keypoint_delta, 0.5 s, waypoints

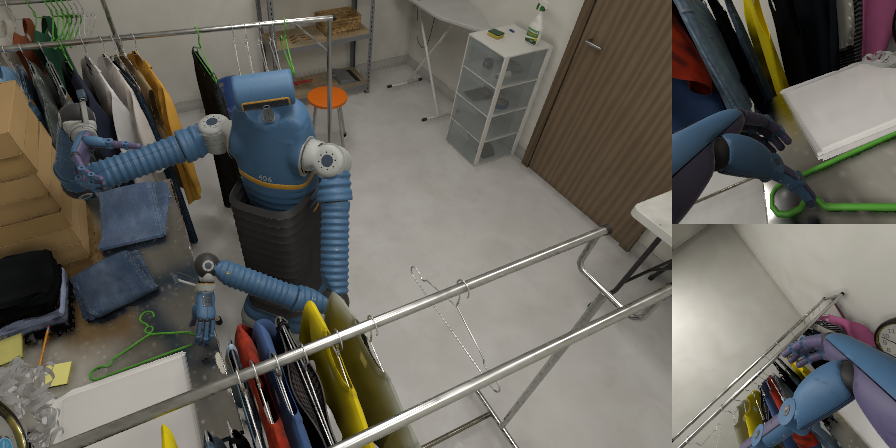R -526 668 844, 93 12 -35, -35 4 -94, 116, tips 15 -27 139, 23 111 142, 6 111 142, -11 111 137. L -475 1329 760, -37 88 -30, -46 11 88, 69, tips 15 1 143, 23 -83 142, 6 -84 142, -10 -85 137. Camera 2135, 0 72 69, 100 0 0

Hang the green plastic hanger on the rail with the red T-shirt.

R500500500500500500500500500 L497514505510498483492502518t500489501i500511500m500511500r500511500
